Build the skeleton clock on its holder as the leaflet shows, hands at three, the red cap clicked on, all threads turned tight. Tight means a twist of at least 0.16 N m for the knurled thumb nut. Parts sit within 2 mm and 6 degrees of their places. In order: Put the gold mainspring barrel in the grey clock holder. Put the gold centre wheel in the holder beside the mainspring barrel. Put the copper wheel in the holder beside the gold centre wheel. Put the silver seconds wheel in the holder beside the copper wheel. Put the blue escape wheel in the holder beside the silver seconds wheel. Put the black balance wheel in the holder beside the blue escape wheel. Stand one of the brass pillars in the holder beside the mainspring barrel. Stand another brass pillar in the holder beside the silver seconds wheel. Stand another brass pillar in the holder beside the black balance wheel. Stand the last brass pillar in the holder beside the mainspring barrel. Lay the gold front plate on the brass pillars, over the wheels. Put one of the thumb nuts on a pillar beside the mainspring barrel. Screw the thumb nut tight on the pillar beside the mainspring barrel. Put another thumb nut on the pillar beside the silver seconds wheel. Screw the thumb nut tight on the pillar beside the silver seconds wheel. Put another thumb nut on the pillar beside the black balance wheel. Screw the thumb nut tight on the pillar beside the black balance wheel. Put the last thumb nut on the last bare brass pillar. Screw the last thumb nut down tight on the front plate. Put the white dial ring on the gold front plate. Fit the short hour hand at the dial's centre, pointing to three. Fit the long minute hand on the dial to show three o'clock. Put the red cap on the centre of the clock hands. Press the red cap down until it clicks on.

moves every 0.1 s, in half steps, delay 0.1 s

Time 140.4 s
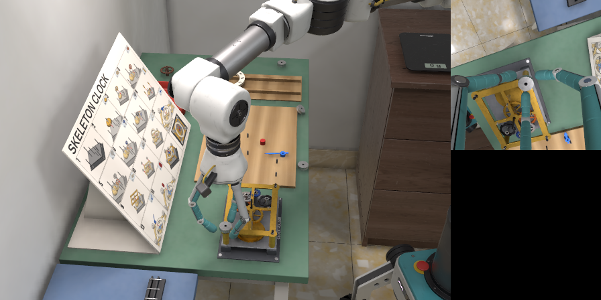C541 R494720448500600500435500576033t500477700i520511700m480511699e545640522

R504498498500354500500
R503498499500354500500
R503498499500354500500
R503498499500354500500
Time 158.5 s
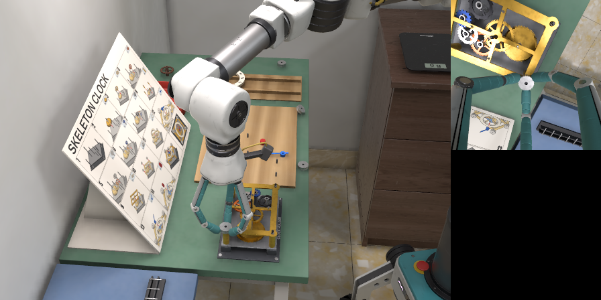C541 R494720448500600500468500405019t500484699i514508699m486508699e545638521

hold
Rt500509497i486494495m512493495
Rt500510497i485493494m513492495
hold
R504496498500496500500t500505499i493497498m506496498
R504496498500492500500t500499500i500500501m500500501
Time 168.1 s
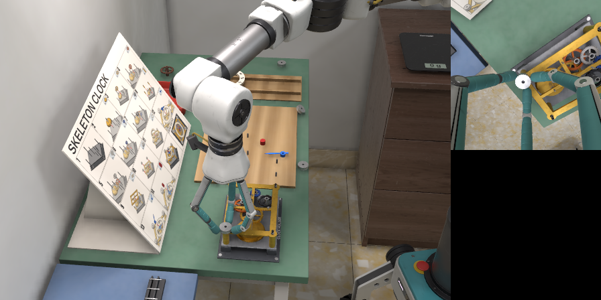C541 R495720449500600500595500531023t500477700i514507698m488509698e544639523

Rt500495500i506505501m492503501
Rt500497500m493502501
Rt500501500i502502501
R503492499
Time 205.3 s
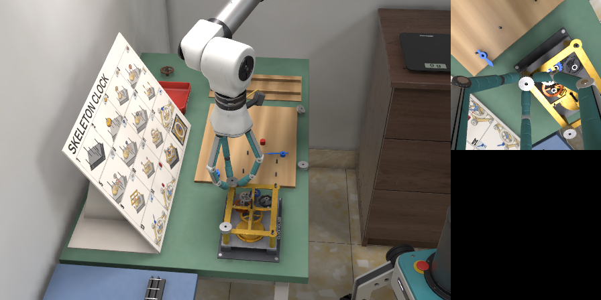C541 R498720481500600500536500407025t500481699i516510699m484509699e541625557

R503498499500352500500i502501500m498502500
R503496499500352500500t500499500i502501500m498501500e499512502
R503496499500352500500t500498500
R502496497500352500500m499500500
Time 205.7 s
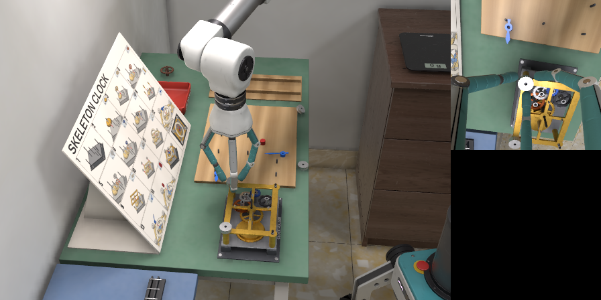C541 R498720481500600500593499464030t500479699i518511699m482512699e540628557

R502498497500352500500i501500500
R501500498499352502500t500499501
R503498499499352502500
R503498499499352502500m499500500
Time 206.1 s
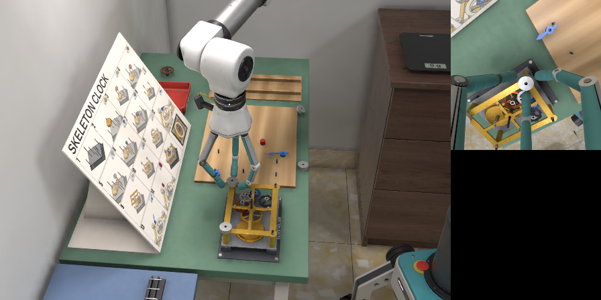C541 R498720481500600500589500545032t500477699i519511699m481511699e540630558

R503498499500352500500
R503498499500352500500e498510499
R503498499500352500500
R503496499500352500500
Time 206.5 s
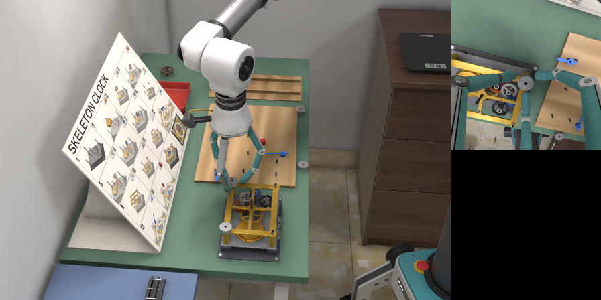C541 R498720481500600500527500596033t500477700i519511699m480511699e540632558

R502498497500350500500
R501498498500350500500
R501498498500352500500
R503498499500352500500
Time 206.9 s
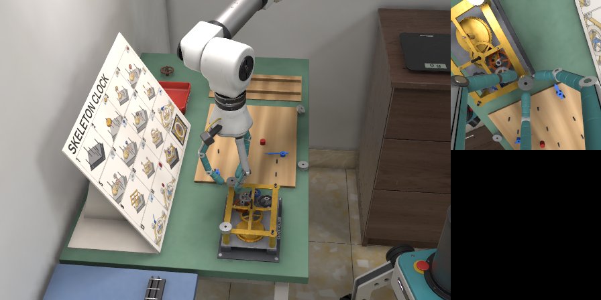C541 R498720481500600500446500584033t500477700i519511699m480511699e540633558

R504498498500352500500
R504498498500352500500e500506500
R501498498500352500500
R501498498500360500500
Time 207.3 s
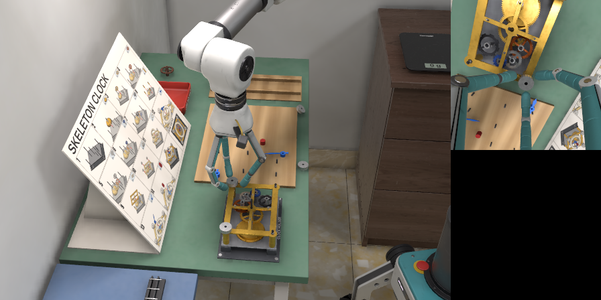C541 R498720481500600500402500517033t500477700i519511699m480511699e540635559

R501498498500398500500
R504498498500442500500
hold
hold
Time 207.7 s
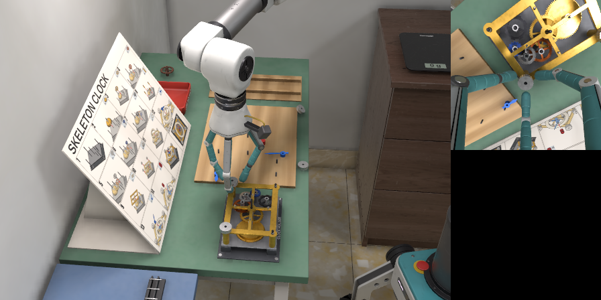C541 R498720481500600500407500464033t500477700i519511699m480511699e540635559

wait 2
R499496497500502500500t500505500i496498500m503498500
R497496498500504500500
R495496497500506500500t500505500m503498501
R495498497500506500500t500504500i496498501m503498501
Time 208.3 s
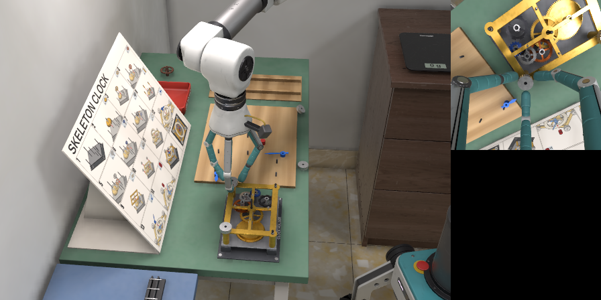C541 R497720481500600500407500463026t500481700i517510699m482510699e540635559

R498498496500508500500t500501499i497498500m504498500
R499498497500508500500t500508497i493496497m508496497
R499498497502512501500t500516494i485491493m516491493
R498498499502520501500t500520493i482489491m518489491
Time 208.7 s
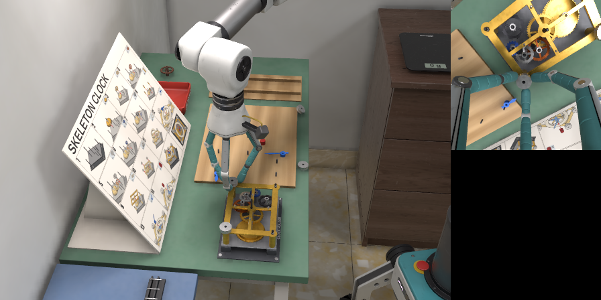C541 R497720481501600500406501467021t500480700i513507699m487508699e540636558

R500496500501556503500t500525491i476486489m523486489
R499496502499594502500t500528490i473484487m525484488
R500496504499626502500t500529489i472482486m527482487
R500496504500640500500m526482486e501492506
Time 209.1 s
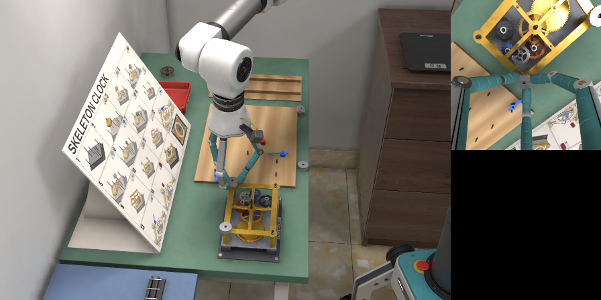C541 R497720481500600500400500491017t500482699i511507698m490508698e540635558

R501496506502646501500i473482486
R502496504502646501500t500528489m525482487
R504496505501646503500
R504496505501646503500
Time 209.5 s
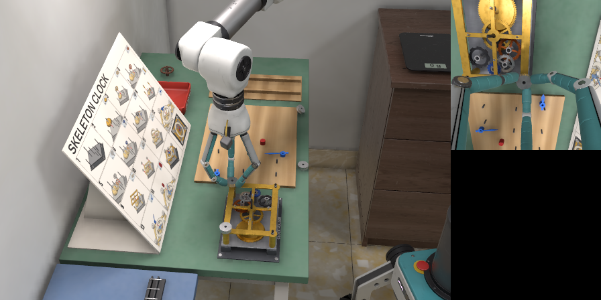C541 R497720481501600500423501564017t500482699i511507698m490508698e540634558

R505496503501646503500
R506496501500646500500e500490500
R506496501500646500500t500529489i472481485m525481486
R506496501500644500500
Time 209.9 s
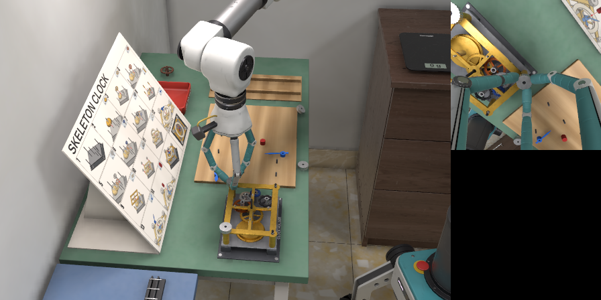C541 R498720482500600500493500600017t500482699i511507698m490508698e540633559

R507496500502630501500
R507496500502606501500m524479486
R504496500502570501500
hold
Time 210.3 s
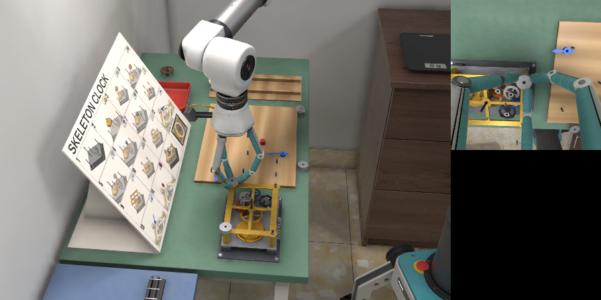C541 R498720481500600500562500578017t500482699i512506698m491508697e540631559

hold
hold
Ri470483485m523477487
hold
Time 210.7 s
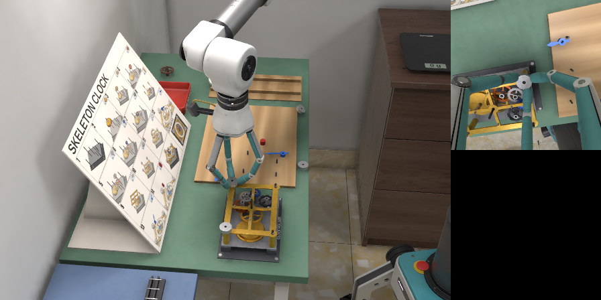C541 R498720481500600500573500568017t500482699i512506698m491508697e540631559

R503496502500508500500
R503496502500520500500
R503496502500530500500m521477486
R503496499500536500500
